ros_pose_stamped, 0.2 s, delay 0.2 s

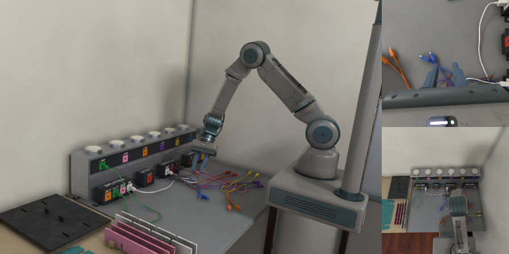R 504 127 103, -5 51 -86, 99 12 1, 30. Camera -154 1229 573, 53 -82 -22, -83 -55 8
pose: {position: {x: 0.5039, y: 0.1265, z: 0.1029}, orientation: {x: -0.640, y: -0.721, z: -0.179, w: 0.196}}
gripper: {position: 0.0299}

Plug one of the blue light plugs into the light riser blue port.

pose: {position: {x: 0.4698, y: 0.1546, z: 0.0755}, orientation: {x: -0.485, y: -0.835, z: -0.135, w: 0.224}}
